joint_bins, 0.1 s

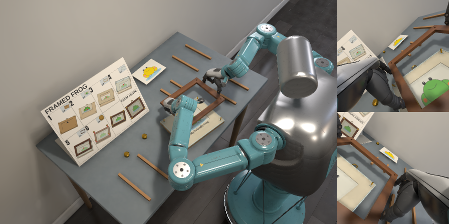R joints 101 19 -85 120 53 -102 106, 484 -21 84, 1 8 -100, 99 -17 0, 54, tips 11 0 124, 13 95 125, 6 44 73. L joints 96 63 -79 125 62 -70 58, 525 222 84, -1 -8 -100, -99 15 0, 55, tips 11 1 124, 13 -94 125, 6 -44 73. Torso joints 188. Base. Camera -2 883 1234, 38 -46 -80, -77 -63 -1

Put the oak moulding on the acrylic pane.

138 114 118 125 136 129 146 140 128 128 128 128 128 128 128 128 128 126 143 128 133 131 136 118 143 128 128 128 128 128 128 128 128 128 127 128 128 128
